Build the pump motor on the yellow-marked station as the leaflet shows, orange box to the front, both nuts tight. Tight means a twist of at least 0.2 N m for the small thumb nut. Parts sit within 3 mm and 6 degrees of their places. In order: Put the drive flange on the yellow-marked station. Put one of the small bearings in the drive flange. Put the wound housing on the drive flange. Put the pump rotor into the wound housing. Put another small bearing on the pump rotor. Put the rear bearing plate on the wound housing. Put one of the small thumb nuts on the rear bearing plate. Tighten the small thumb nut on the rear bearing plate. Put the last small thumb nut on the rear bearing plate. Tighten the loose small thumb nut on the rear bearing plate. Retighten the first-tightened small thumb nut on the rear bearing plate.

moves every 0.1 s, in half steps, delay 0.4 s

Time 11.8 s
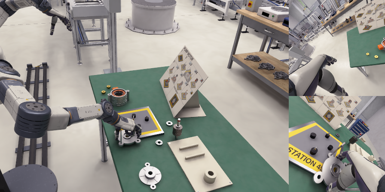C534 R492707466504600501596496528091t515494624i524600625m506600625r490540563l479539557e421627397 L388623592500600500429500430096t515512623i521394624m504394625r487393622l472396602e303598619

R502486501r500501497l500501498
R501472503
R502454508501494498500
R504448521501484498500t502538500r500501499l500501499
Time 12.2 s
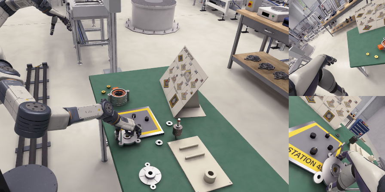C534 R492707466504600501596496528091t515494624i524600625m507600625r490540560l479539554e421627397 L388623592500600500429500430096t515512623i521394624m504394625r487393622l472396602e303598619

R511454538500470500500
R519470552500458500500
R523482561500452500500m499480499r499501499l500501499
R522488563500450500500
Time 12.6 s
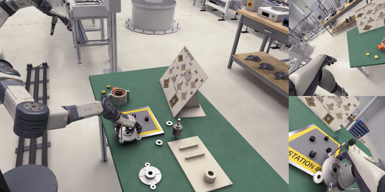C534 R493701467504600501595495531091t515494624i524600625m507600625r490541557l479540552e420626396 L388623592500600500429500430096t515512623i521394624m504394625r487393622l472396602e303598619

R520488563500450500500
R521488562500450500500
R520490559500452500500
R520492555501456498500
